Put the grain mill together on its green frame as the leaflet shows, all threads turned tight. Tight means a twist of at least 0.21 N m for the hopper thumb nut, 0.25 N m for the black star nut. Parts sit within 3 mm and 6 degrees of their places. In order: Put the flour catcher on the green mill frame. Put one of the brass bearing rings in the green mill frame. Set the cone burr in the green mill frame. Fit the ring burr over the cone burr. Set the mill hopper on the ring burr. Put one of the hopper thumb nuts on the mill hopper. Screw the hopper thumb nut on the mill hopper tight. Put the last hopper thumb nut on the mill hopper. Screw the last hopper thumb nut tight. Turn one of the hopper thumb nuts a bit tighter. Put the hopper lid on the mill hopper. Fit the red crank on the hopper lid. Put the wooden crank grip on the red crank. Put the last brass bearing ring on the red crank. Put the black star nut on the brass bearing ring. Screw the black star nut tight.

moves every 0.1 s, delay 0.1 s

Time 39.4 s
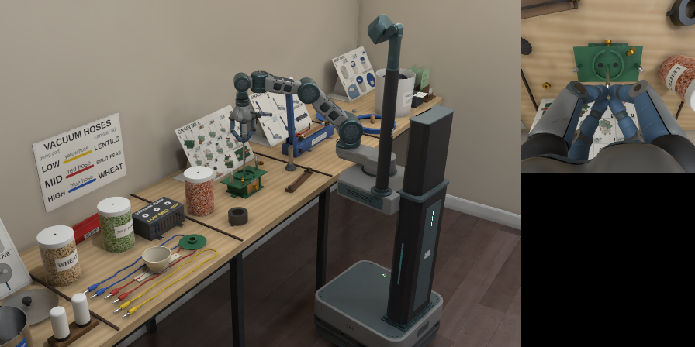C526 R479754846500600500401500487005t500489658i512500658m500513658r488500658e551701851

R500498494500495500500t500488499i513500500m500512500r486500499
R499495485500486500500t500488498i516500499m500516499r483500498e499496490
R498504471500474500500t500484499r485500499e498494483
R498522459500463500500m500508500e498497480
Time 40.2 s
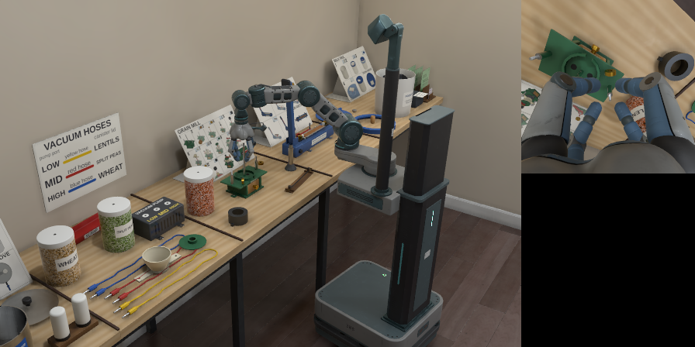C526 R479773827500600500426501433038t500471657i528500658m500528657r472500658e549702842

R500530499
R501513501
hold
R500499500
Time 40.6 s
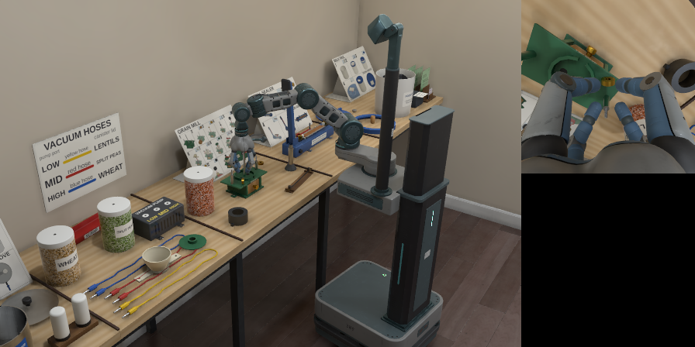C526 R479781827500600500427500432038t500471657i529500658m500528658r472500658e548704842

hold
R500503500
R500515500500502500500
R500526500499503500500
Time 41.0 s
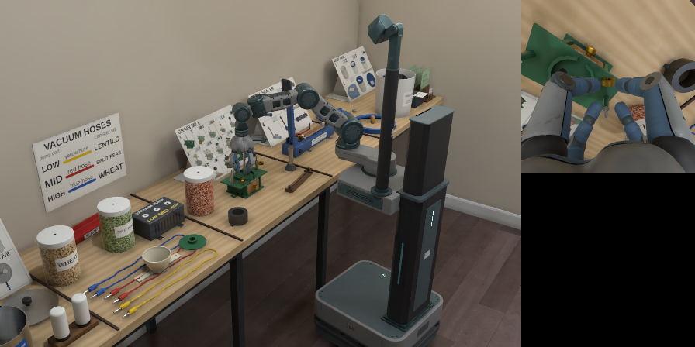C526 R479783827500600500426500433038t500471657i529500658m500528658r472500658e548705842

R500528499499503501500
R500523500
R500517500
R500514501
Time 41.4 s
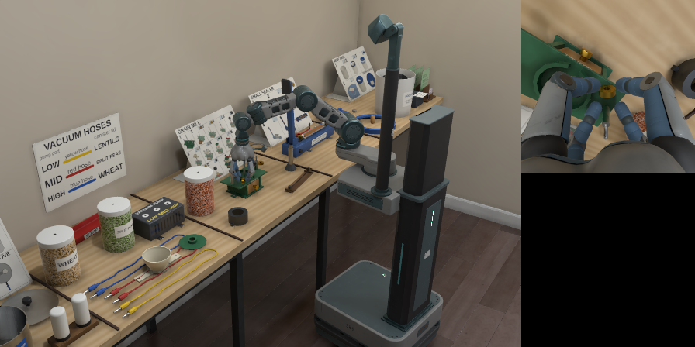C526 R478793827500600499424499435038t500471657i529500658m500528658r472500658e546707842

R501508501
hold
hold
Rt500505500i495500500m500495500r506500500
hold
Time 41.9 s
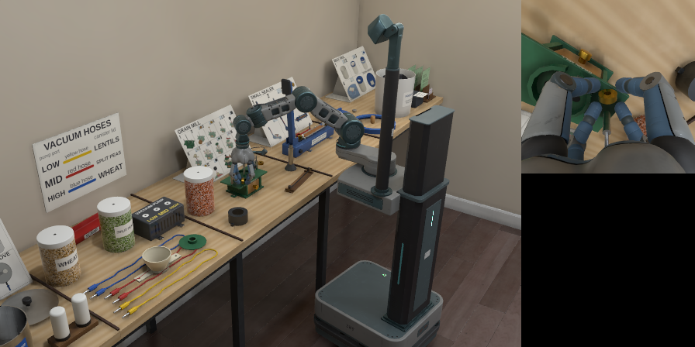C526 R479795827499600499424499435038t500471657i528500658m500528658r472500658e546708842

Rt500505500i495500500m500495500
Rt500505500i495500500m500495500r506500500
Rt500505500i495500500m500495500r506500500
Rt500505500i495500500m500495500r506500500
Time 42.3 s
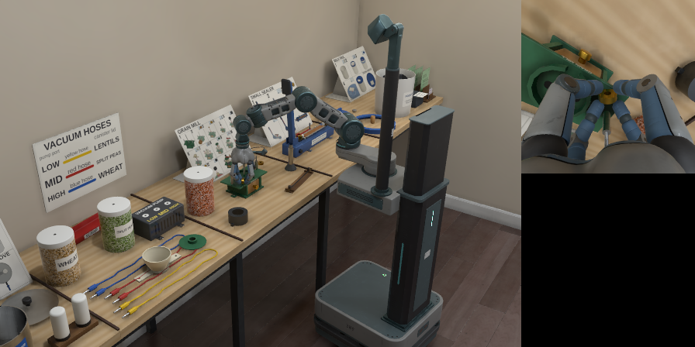C526 R479795827499600499424499435025t500478658i522500658m500522658r479500658e546708842

Rt500505500i495500500m500495500r506500500
Rt500501500i495500500m500495500r501500500
Rt500502499i497500499m500497499r504500498
Rt500506497i492500496m500492496r510500495
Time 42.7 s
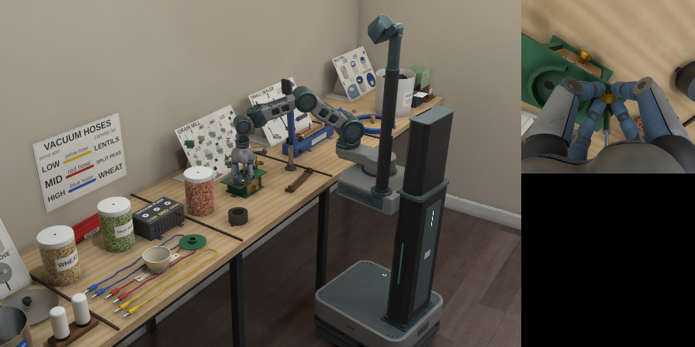C526 R479795827499600499424499435019t500481658i519500658m500519658r482500659e546708842

Rt500509495i488500493m500488493r515500492
Rt500510495i486500492m500487492r515500492
Ri487500493m500488493
Rt500508496
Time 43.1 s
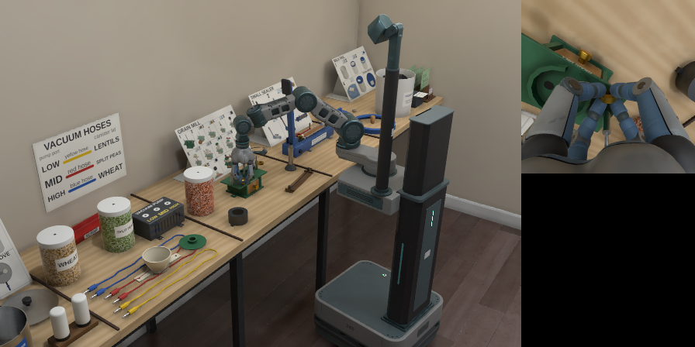C526 R479795827499600499424499435015t500483657i517500657m500517657r484500657e546708842

Ri488500494
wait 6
R501494500
R501487500
R501480500
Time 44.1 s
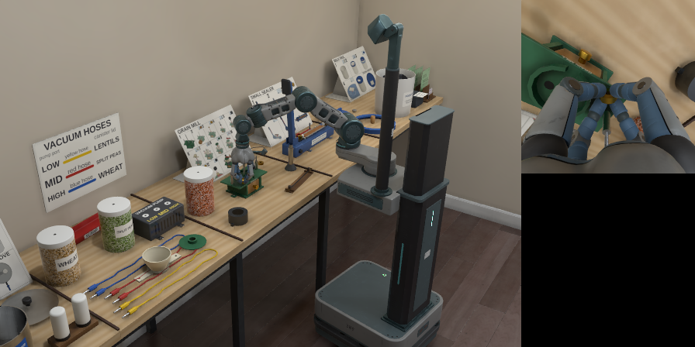C526 R479794827499600499424499435015t500483657i517500657m500517657r484500657e547707843

R503476498500500501500
R514480491500498504500
R527488484500496508500
R535496481499495511500
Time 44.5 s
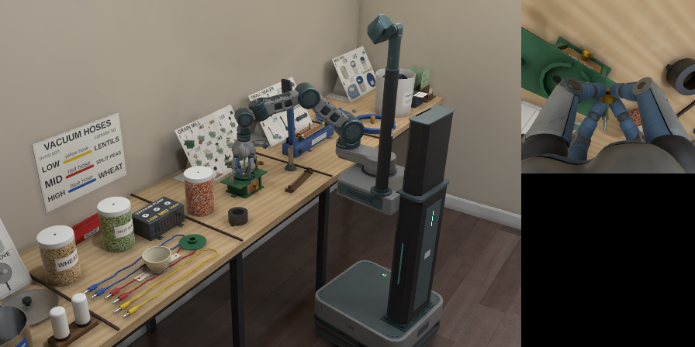C526 R483786824495600499426496433015t500483657i517500657m500517657r484500657e555699843

R536501480499495511500
R535506480499495511500
R533510480500495512500
R525520486500495513500
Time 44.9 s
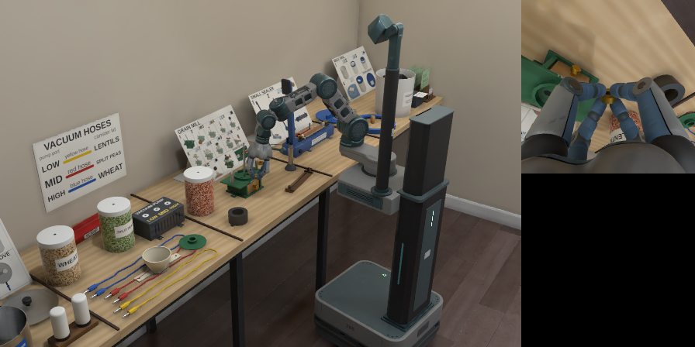C526 R497787816478598497432483428015t500483657i517500657m500517657r484500657e572691844

R516531491500495513500e516503498
R508538496500495512500
R504539499501496511500
R501535500500497508500
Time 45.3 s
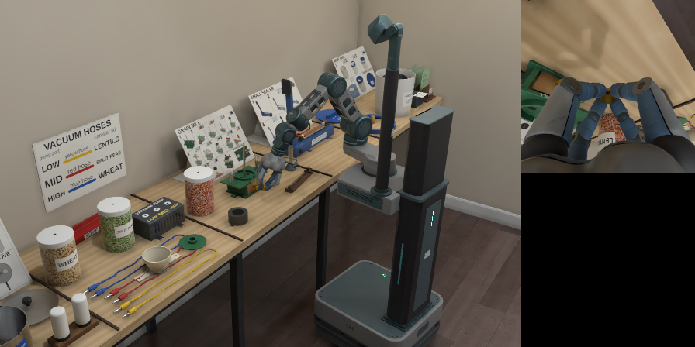C526 R503800812461592496442472424015t500483657i517500657m500517657r484500657e575694841

R500530500500498505500i488499494m499489495r514499493
R500523501
R500516500
R500508500
